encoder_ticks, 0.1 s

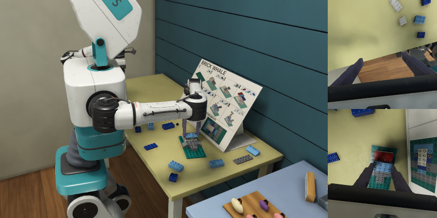R joints 87 5 -95 73 -91 84 -11, 487 22 842, 0 0 -100, 98 -18 0, 56. L joints 114 112 -88 134 -79 113 -155, 220 440 973, 0 0 -100, 0 -100 0, 128. Torso joints 324. Base. Camera -36 -1030 1569, 30 84 -45, 94 -33 1
3043,2102,965,2883,1013,3008,1927,56,3344,3318,1044,3574,1149,3335,281,128,324,0,0,2048

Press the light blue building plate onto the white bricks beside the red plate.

3041,2106,964,2888,1011,3006,1923,46,3343,3318,1044,3574,1149,3335,282,128,324,0,0,2048
